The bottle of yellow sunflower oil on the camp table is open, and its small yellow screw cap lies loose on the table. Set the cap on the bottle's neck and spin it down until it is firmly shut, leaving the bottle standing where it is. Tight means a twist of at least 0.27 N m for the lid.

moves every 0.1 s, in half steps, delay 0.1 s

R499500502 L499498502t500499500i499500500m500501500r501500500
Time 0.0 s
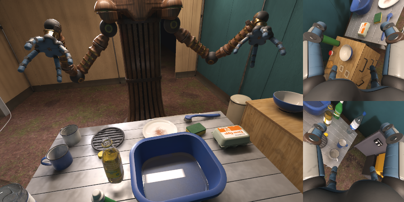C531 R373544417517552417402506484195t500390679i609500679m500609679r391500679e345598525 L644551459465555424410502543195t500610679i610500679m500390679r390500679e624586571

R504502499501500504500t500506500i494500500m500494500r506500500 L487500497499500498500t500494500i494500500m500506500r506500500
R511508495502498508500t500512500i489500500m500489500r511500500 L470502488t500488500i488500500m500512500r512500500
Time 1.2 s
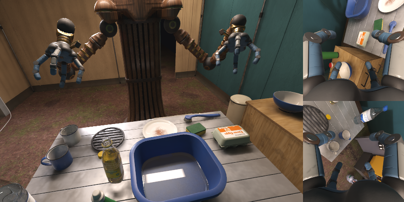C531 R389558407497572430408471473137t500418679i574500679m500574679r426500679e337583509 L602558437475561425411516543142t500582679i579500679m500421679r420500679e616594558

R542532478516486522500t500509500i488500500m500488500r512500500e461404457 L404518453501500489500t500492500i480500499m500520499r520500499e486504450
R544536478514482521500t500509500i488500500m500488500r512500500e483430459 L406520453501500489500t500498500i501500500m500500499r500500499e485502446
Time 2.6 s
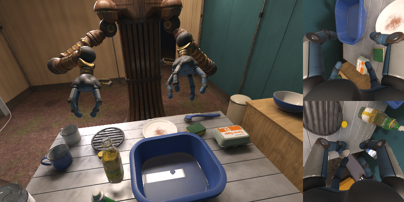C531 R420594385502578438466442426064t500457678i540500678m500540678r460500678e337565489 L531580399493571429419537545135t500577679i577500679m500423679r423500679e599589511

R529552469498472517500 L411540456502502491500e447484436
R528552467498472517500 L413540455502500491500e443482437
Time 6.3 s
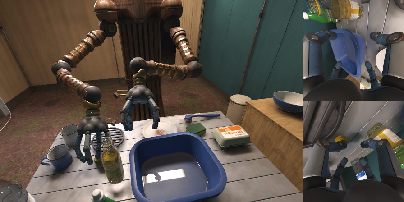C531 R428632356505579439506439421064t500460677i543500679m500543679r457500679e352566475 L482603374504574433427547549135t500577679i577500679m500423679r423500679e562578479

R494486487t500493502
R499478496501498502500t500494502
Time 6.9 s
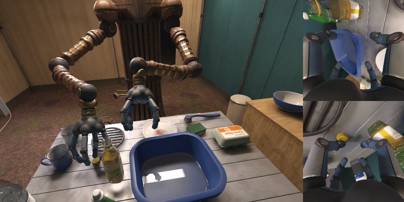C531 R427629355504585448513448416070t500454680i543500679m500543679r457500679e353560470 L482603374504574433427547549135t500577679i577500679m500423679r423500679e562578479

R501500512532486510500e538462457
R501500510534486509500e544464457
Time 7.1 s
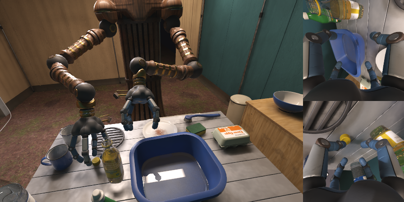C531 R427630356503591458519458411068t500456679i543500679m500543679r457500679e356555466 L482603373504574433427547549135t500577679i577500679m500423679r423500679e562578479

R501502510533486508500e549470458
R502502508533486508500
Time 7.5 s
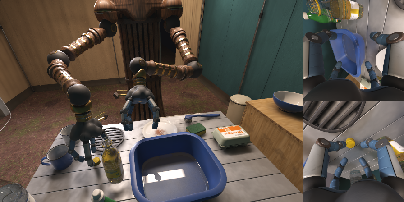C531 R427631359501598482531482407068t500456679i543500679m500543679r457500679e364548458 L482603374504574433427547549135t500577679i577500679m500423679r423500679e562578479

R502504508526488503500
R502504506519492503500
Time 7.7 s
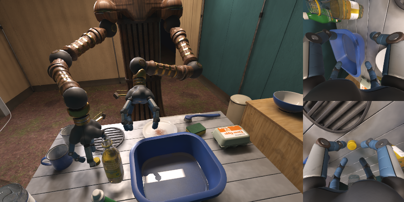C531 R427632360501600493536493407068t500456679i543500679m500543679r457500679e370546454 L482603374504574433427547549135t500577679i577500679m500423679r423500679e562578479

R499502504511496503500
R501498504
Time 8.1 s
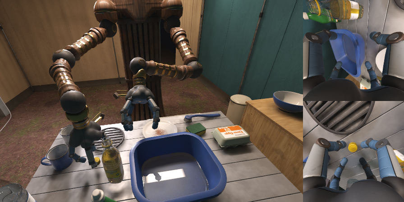C531 R427633361500600501539501408068t500456679i543500679m500543679r457500679e376546451 L482603374504574433427547549135t500577679i577500679m500423679r423500679e562578479

R499506504t500503500i497500500m500497500r503500500
R499514504t500505500i495500500m500495500r505500500
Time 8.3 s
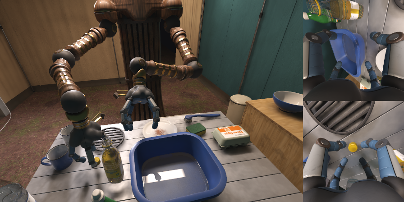C531 R426633361500600500539500408067t500456679i543500679m500543679r457500679e376546451 L482603374504574433427547549135t500577679i577500679m500423679r423500679e562578479

R500522506t500505500
R500524506498498499500t500505500i495500500m500495500r505500500
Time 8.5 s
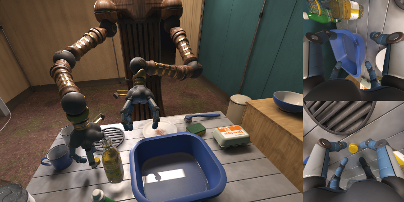C531 R426635361500600500539500408061t500460679i540500679m500540679r460500679e376547451 L482603374504574433427547549135t500577679i577500679m500423679r423500679e562578479

R499522504t500502500i498500500m500498500r502500500
R501518502t500504498i495500498m500495498r505500498e515506496
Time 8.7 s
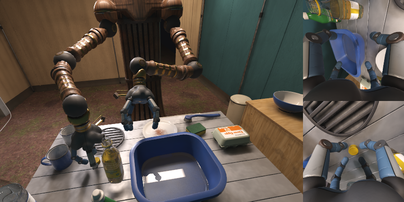C531 R426638361500600500540500408055t500463679i538500679m500538679r462500679e376548452 L482603374504574433427547549135t500577679i577500679m500423679r423500679e562578479

R503514503t500502500i498500500m500498500r502500500
R501510504t500503499i496500499m500496499r504500499
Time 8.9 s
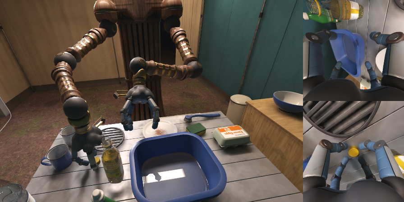C531 R426640361500600500540499408052t500464678i536500678m500536678r464500678e377549452 L482603374504574433427547549135t500577679i577500679m500423679r423500679e562578479

R501506502t500506498i491500497m500491497r509500497
Rt500500501i500500501m500500501r500500501
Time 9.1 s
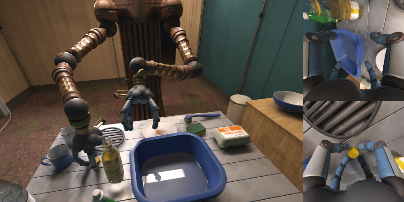C531 R426642361500600499540499408049t500466678i534500678m500534678r466500678e377549452 L482603374504574433427547549135t500577679i577500679m500423679r423500679e562578479

Rt500501500i498500500m500498500r502500500
Rt500498502i503500502m500503502r497500502
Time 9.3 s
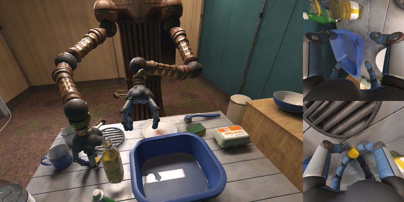C531 R426642361500600499540499408045t500467678i532500678m500532678r468500678e377550452 L482603374504574433427547549135t500577679i577500679m500423679r423500679e562578479

Rt500503501i497500501m500497501r503500501
hold
Rt500505500i496500500m500496500r504500500
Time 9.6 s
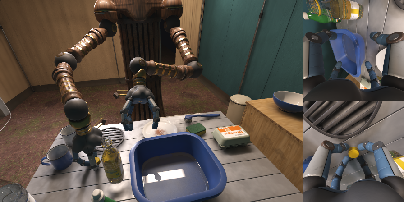C531 R426642361500600499540499408043t500468679i531500679m500531679r469500679e377550452 L482603374504574433427547549135t500577679i577500679m500423679r423500679e562578479

Rt500505500i495500500m500495500r505500500
Rt500505500i495500500m500495500r505500500
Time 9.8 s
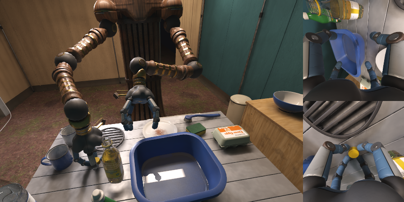C531 R426642361500600499540499408038t500471679i529500679m500529679r471500679e377550452 L482603374504574433427547549135t500577679i577500679m500423679r423500679e562578479

Rt500505500i495500500m500495500r505500500
Rt500500499i500500499m500499500r505500500
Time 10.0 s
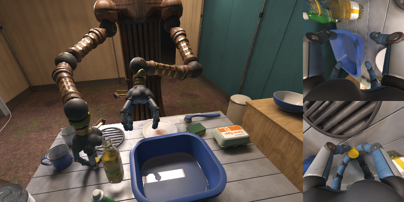C531 R426642361500600500540499408034t500473679i527500679m500527679r474500679e377550452 L482603374504574433427547549135t500577679i577500679m500423679r423500679e562578479

Rt500504498i494500497m500493497r506500497
Rt500508496i487500494m500487494r511500494
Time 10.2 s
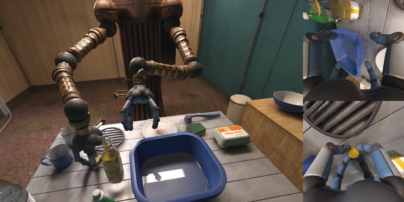C531 R426642361500600499540499408034t500473679i527500679m500527680r475500680e377550452 L482603374504574433427547549135t500577679i577500679m500423679r423500679e562578479

R503496503t500512494i482500491m500483491r516500491
R501482504i483500492
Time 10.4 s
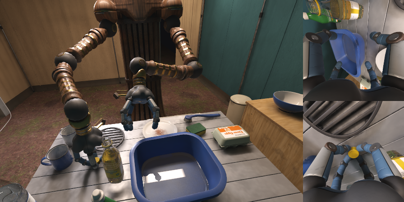C531 R426642361500600499540499408031t500474679i526500679m500526679r475500679e377550452 L482603374504574433427547549135t500577679i577500679m500423679r423500679e562578479

R501468502
R501456502500496500500
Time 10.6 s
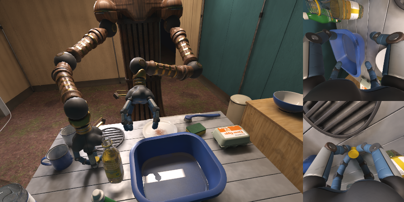C531 R426640361500600499540499408031t500475678i526500679m500525679r476500678e377549452 L482604373504574433427547549135t500577679i577500679m500423679r423500679e562578479

R503450503501490502500i484499492
R501448504501480502500
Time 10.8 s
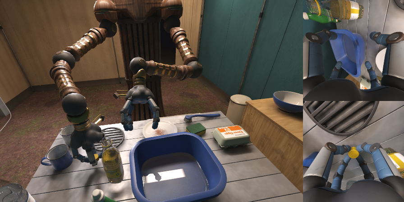C531 R426635361500600499542499409031t500475678i526500679m500525679r476500678e375547452 L482603374504574433427547549135t500577679i577500679m500423679r423500679e562578479

R501448504500472500500e499470490
R501442502500468500500e499466490
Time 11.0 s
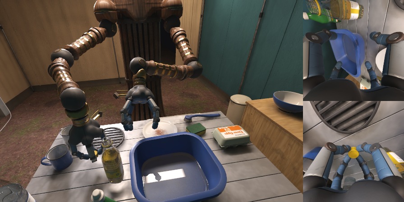C531 R426629361500600499550500413030t500475678i526500678m500525679r476500678e374545452 L482603374504574433427547549135t500577679i577500679m500423679r423500679e562578479

R501438502500466500500e500468492
R503438503502464499500e506470490
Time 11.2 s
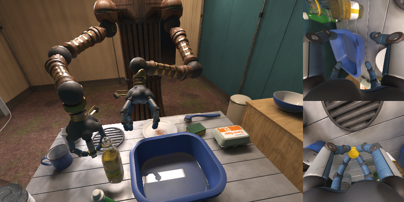C531 R426623361500600499560499420030t500475678i526500678m500525679r476500678e373541452 L482603374504574433427547549135t500577679i577500679m500423679r423500679e562578479

R501438504502464499500e504472493
R503438503500464500500e502468493
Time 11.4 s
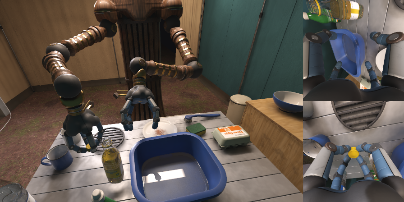C531 R426617361500600500571500429030t500475678i526500678m500525679r476500678e371537451 L482603374504574433427547549135t500577679i577500679m500423679r423500679e562578479

R502438501500466500500 L499500502498500501500
R504436501500466500500 L488502503494500500500
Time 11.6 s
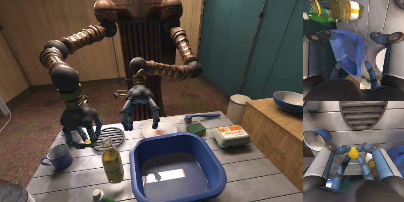C531 R426610361500600499580499440030t500475678i526500678m500525679r476500678e370534451 L482603373504574433427547549135t500577679i577500679m500423679r423500679e562578479

R506438500501464502500 L476508504487500499500
R508440498501464502500 L464512504481500499500
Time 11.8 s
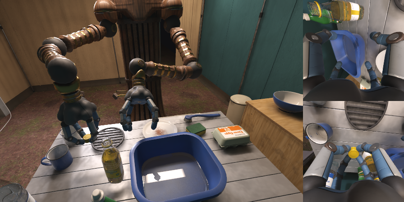C531 R426603361500600499587499451030t500475678i526500678m500525679r476500678e370530451 L481604373504572431427549547135t500577679i577500679m500423679r423500679e562579479

R513440494500464500500 L455514502475500499500e477518508
R516440491500464500500 L447518502470500498500e474520509
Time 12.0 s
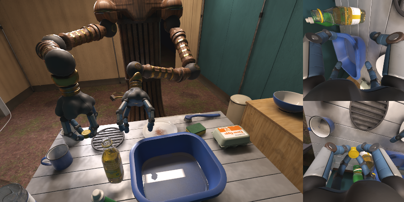C531 R427597361500600499593500463030t500475678i526500678m500525679r476500678e371527450 L476605373504567426427553543135t500577679i577500679m500423679r423500679e560581480

R520442490500464500500t500510495r515501492 L442522501466500499500e466526511
R525446487500466500500 L439528498465500499500e460528513
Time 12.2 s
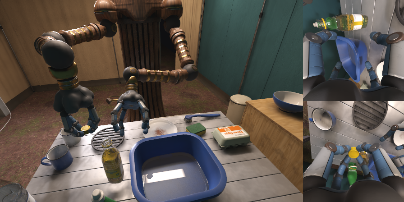C531 R429591359500600500597500477030t500475678i526500678m500525679r476500678e372523449 L470608373505558419427558537135t500577679i577500679m500423679r423500679e557583481

R533452483500466500500 L438528494463500500500e453524511
R537458477501464502500 L445532488465500499500e451520509
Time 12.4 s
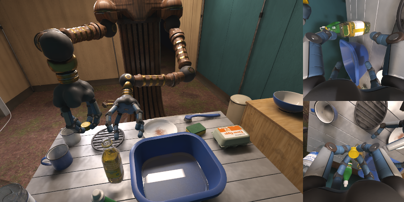C531 R432585357501600500599499490031t500475678i526500679m500525679r476500678e375520447 L463610372505547412427562529135t500577679i577500679m500423679r423500679e553586482

R543464476501464502500 L452532484466502499500e452514507
R546472473498464501500 L466532480470502498500
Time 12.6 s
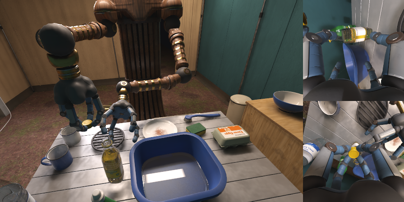C531 R436581355500600500600500504031t500475678i526500679m500525679r476500678e381517445 L457614370506535407428566520135t500577679i577500679m500423679r423500679e547588483

R548478472498466501500 L477530477475502499500
R547486475498468501500 L487524476483502498500
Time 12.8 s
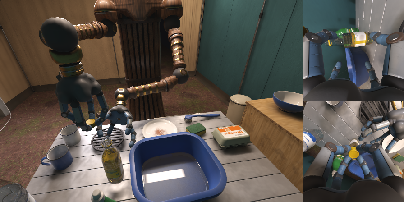C531 R441578351500600500598500517031t500475678i526500679m500525679r476500678e388515443 L453617367506525403428568514135t500577679i577500679m500423679r423500679e543589484

R545492475498470501500 L496518478492500500500
R538496479498474501500 L503508487496500501500
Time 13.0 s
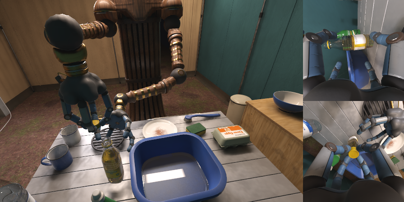C531 R446577348500600500596500529031t500475678i526500679m500525679r476500678e396514441 L452620364506520402429569510135t500577679i577500679m500423679r423500679e539590484

R533498483498480501500
R527498486498488501500
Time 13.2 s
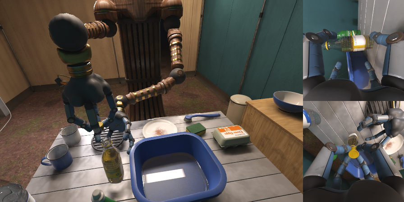C531 R450577345500600500593500538031t500475678i526500679m500525679r476500678e403513440 L452620363505519402428569510135t500577679i577500679m500423679r423500679e537590484

R524498489498494501500
R515498494
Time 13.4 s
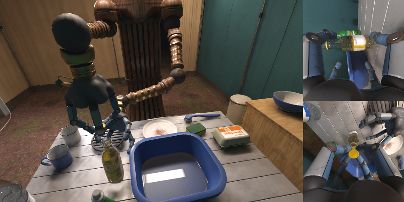C531 R452578343500600500591500541031t500475678i526500679m500525679r476500678e409513440 L452620363505519402428569510135t500577679i577500679m500423679r423500679e538590484

hold
hold
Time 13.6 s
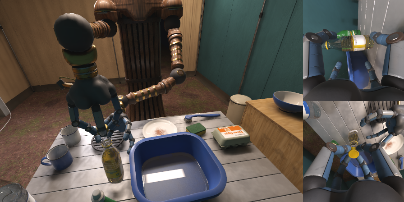C531 R454578342500600500591500542031t500475678i526500679m500525679r476500678e412513440 L452620363505519402428569510135t500577679i577500679m500423679r423500679e538590484

hold
hold
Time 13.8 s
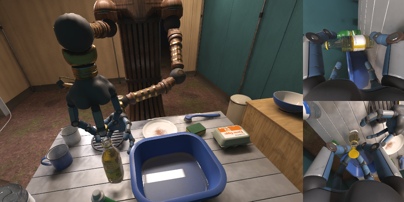C531 R453578342500600500591500542031t500475678i526500679m500525679r476500678e412513440 L452620363505519402428569510135t500577679i577500679m500423679r423500679e538590484

R502498506
R502498506500494500500t500512494i480498490m501481490r518502491 L504500493
R502500506500486500500t500513493i480498489m501480489r518502490 L504504478
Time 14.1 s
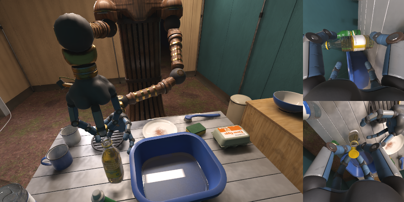C531 R453578342500600500591500542031t500475678i526500679m500525679r476500678e412513440 L452620363505519402428569510135t500577679i577500679m500423679r423500679e538590484

R501500504500476500500 L507508463
R501502504500470500500i479499489r518501490 L508510452e476476480
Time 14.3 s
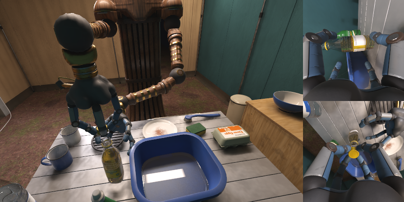C531 R453578343500600500589500546030t500475678i526500678m501525678r476500678e412513439 L453621361505519402428569510135t500577679i577500679m500423679r423500679e537589483

R502502506500466500500m500480489 L506510453t500496500i495500500m500505500r505500500e471472477
R504502507501462502500 L506508455
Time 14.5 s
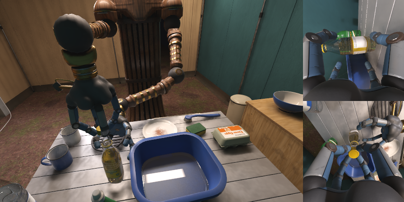C531 R453578342500600500583500556030t500475678i526500678m501525678r476500678e413513439 L453622355505519402428569509135t500577679i577500679m500423679r423500679e534587482

R502500506500456500500e523500500 L505506464t500496500i495500500m500505500r505500500
R504502507500450500500 L505502472t500496500i495500500m500505500r505500500
